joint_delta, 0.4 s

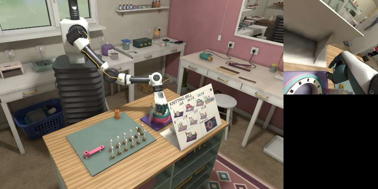R joints 36 18 54 -21 -81 76, 531 -494 928, 1 -1 -100, 11 -99 1, 5, tips 15 33 124, 16 61 125, 6 44 74, -9 40 66, -21 40 59. Torso joints 446. Base. Camera 224 -1509 1672, 14 85 -51, 99 -15 2

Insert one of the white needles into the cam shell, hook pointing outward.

R455593529575415602500t500500500i500500500m500500500r500500500l500500500 B500500500
